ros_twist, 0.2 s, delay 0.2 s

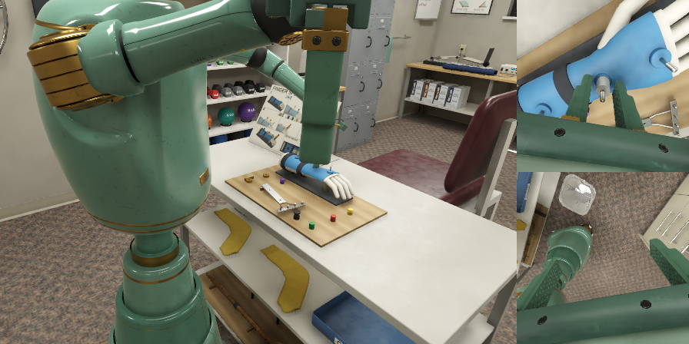R 397 -436 535, 0 0 -100, 0 -100 0, 110. L 402 485 110, 0 1 -100, 13 -99 -1, 27. Base. Camera 397 -725 620, -15 89 -42, 98 18 3

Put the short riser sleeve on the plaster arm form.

right_twist: {linear: {x: 0.000, y: 0.000, z: 0.000}, angular: {x: 0.00, y: 0.00, z: 0.00}}
right_gripper: {position: 0.110}
left_twist: {linear: {x: -0.020, y: 0.030, z: 0.122}, angular: {x: 0.00, y: 0.00, z: 0.15}}
left_gripper: {position: 0.027}
cmd_vel: {linear: {x: 0.000, y: 0.000}, angular: {z: 0.00}}
